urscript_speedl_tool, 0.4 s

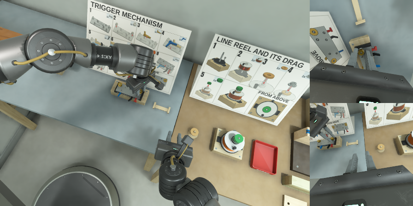R 134 697 187, 17 65 74, 97 0 -23, 24. L 9 777 404, 0 100 0, -74 0 -67, 22. Base. Camera 843, 8 91 41, 100 -9 0

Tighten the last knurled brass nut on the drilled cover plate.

speedl(in_tool([0.000, 0.000, 0.000, 0.00, 0.00, 0.00]), a=5) # right
rq_move(200) # right
speedl(in_tool([0.000, -0.001, -0.001, 0.00, 0.00, -1.62]), a=5) # left
rq_move(183) # left
set_base([0.000, 0.000, 0.000])
